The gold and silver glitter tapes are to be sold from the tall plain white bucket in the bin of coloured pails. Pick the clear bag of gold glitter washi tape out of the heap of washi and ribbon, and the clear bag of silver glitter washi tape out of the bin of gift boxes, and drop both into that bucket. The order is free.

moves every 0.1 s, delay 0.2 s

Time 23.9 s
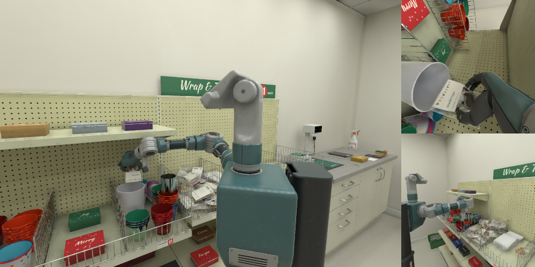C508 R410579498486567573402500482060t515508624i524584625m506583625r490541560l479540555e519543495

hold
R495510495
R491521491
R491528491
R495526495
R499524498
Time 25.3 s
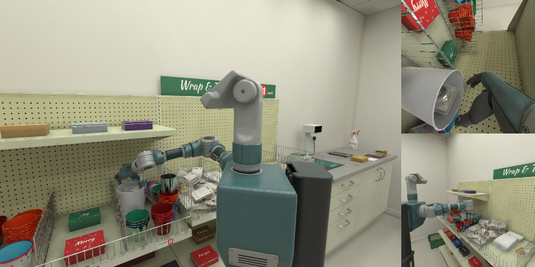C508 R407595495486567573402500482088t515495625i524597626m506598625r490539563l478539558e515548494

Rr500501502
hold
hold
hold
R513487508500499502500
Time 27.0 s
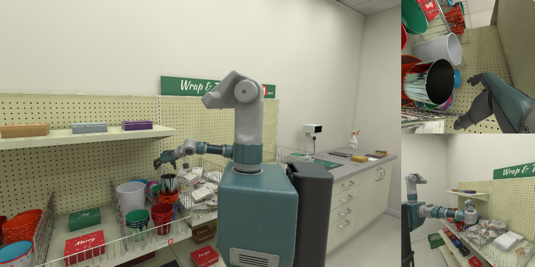C508 R453584521476575562403487479095t515491624i524602625m506602625r490541566l478539560e567559494

R549504522488498498500
R549507521486498496500
R546509520484498495500
R539512515484498493500e504505497
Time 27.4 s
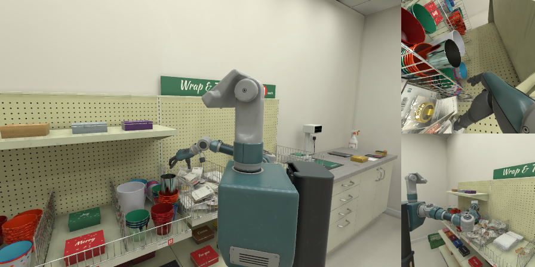C508 R473586531477584549403486479096t515491624i524602625m506602625r490541566l478539560e581565487

R530514510483497492500
R516518503483497491500
R502522497484497491500
R488528490485497491500
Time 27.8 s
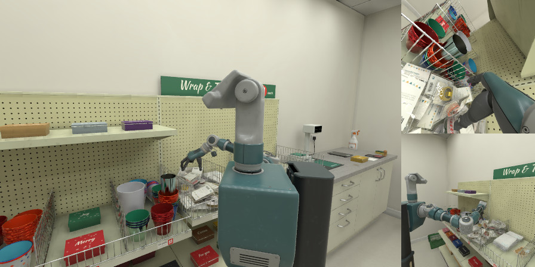C508 R489592536484595527403490479096t515491624i524602625m506602625r490541566l478539560e585567484

R479530486486497491500
R483521489491498494500
hold
hold
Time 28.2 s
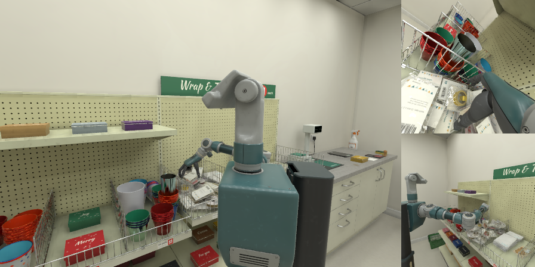C508 R484604532496600506403498476096t515491624i524602625m506602625r490541566l478539560e577563489

hold
R501499499
hold
R499499499
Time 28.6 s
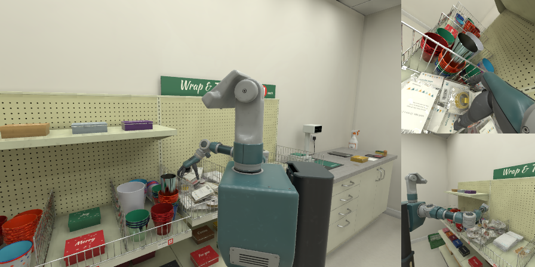C508 R484605531497600505403498476095t515491624i524602625m506602625r490541566l478539560e575562490

hold
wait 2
R496507500
R491515502501499499500
R490521502501498499500
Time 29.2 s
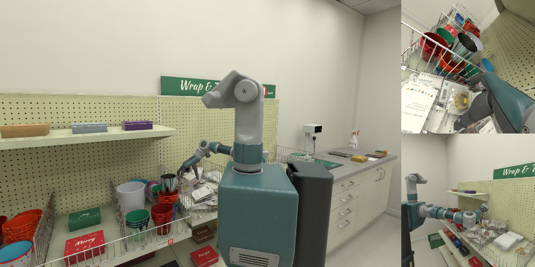C508 R483605531497600506403498476095t515491624i524602625m506602625r490541566l478539560e575562490

R491521501
R495521500
R499521498
R501518497
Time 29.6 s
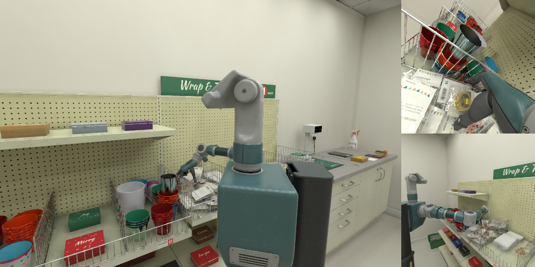C508 R479612533497600506403499474095t515491624i524602625m506602625r490541566l478539560e571561492

R501514497
R501507498
hold
hold
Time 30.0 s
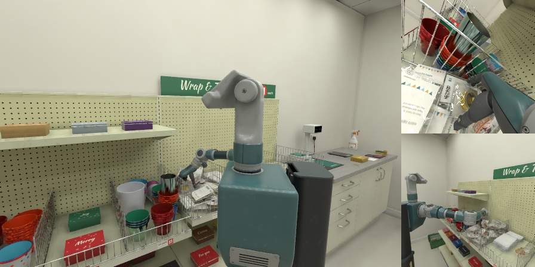C508 R479620532497600506403499474095t515491624i524602625m506602625r490541566l478539560e570560492

R501499498t500503500i500499500m500498500
Rt500509500i500494500m500492500
Rt500512500i500490500m500488500
Rt500512500i500489500m500488500
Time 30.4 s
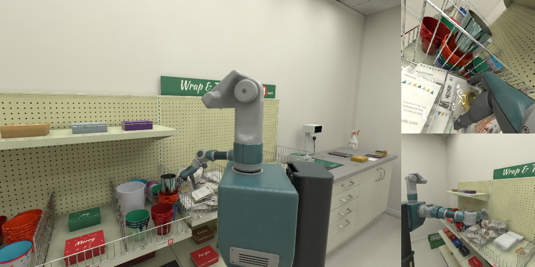C508 R479621532497600506403499474092t515493624i524601626m506601625r490541566l478539560e570560492

Rt500512500i500490500m500488500
Rt500512500i500490500m500488500
Rt500503500i500491499m500500499
Rt500506500i500501499m500499499r500500499l501500499
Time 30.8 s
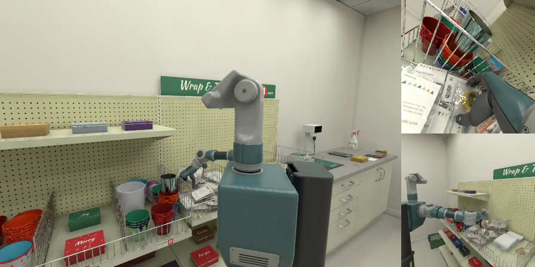C508 R479621532497600506403499474070t515504624i524588626m506590626r490541566l478539560e570560492

Rt500508500i500501500m500497499r500500497l501500497
hold
Rr500500497
Rr499500497l500500498
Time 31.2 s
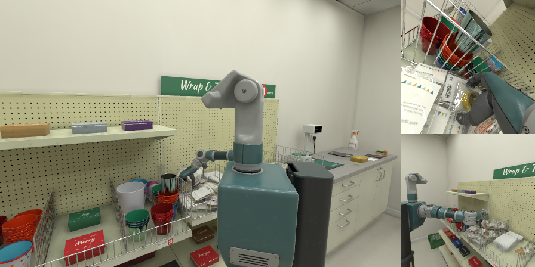C508 R479621532497600506403499474067t515506624i524587625m506590625r491541564l479539558e570560492

hold
Rt500506500r500501498l500501498
Rr500501498
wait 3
R500493497495499497500
R500488496490498494500
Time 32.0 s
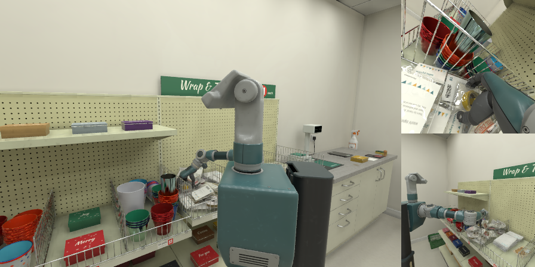C508 R479621532497600506403499474064t516509624i524586626m506589625r490541560l479540554e570560492

R499484496488498492500
R500485495489499492500
R502485491491500493500i500498500
R506487487493500495500
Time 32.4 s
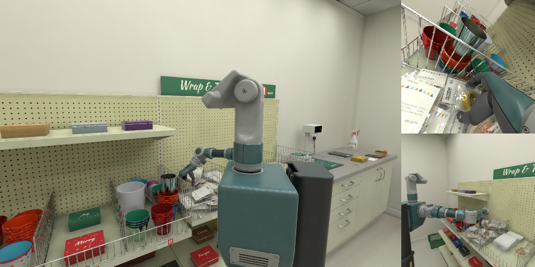C508 R479618531504600495404503473063t516509624i524586626m506589625r490541560l479540554e565559494

R510488483
R513490479500500500500m500495500
R515491476504500502500e529513489
R516491474507500505500e534516486
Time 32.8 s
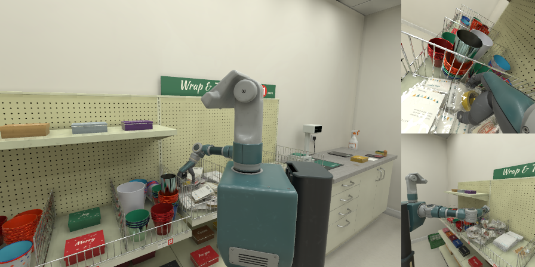C508 R481612527511598485404507472063t516509624i524585626m506589625r490541560l479540554e564558495

R516492475509500507500t500506500e537517482
R515492477510500507500e534516481
R509494485507500505500
R504498493
